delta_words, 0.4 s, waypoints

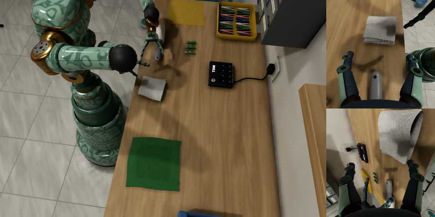R -92 824 649, 79 59 -15, -59 80 6, 83, tips 0 -49 96, 0 49 97. L -47 827 741, 1 64 -77, -98 14 10, 83, tips 0 50 96, 0 -49 97. Camera 920, 0 87 49, 100 0 0

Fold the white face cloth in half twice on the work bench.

R right 35 up 51 near 5 tipaway 1 tipleft 6t500500500i500501500 L right 0t500501500i500499500
